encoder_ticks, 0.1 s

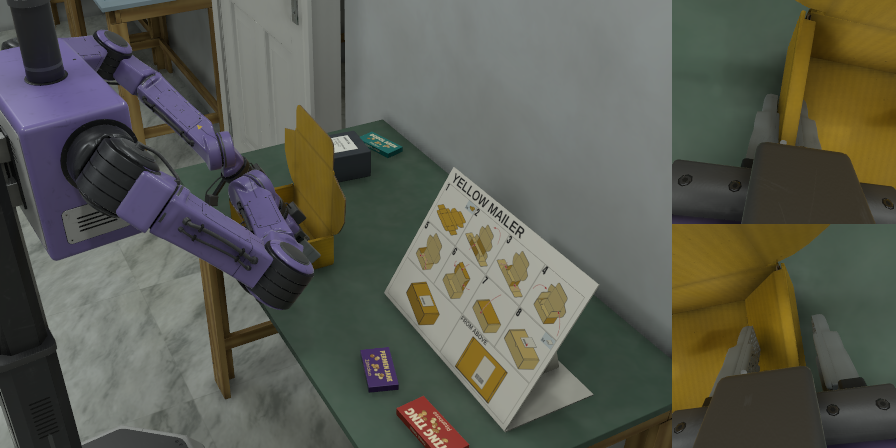R joints 46 33 98 108 -136 -94 117, 486 -71 56, 56 -2 -83, -15 -99 -8, 50. L joints 70 45 71 104 -133 -60 95, 516 151 25, 51 -9 -86, -16 -99 1, 13. Torso joints 788. Base. Camera -231 -1333 1091, 44 70 -56, 84 -54 -1
2569,2423,3161,3275,506,980,3383,50,2847,2555,2851,3236,537,1371,3126,13,788,0,0,2048

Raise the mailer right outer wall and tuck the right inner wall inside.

2562,2397,3137,3236,490,954,3388,50,2836,2555,2852,3231,506,1387,3137,6,787,0,0,2048
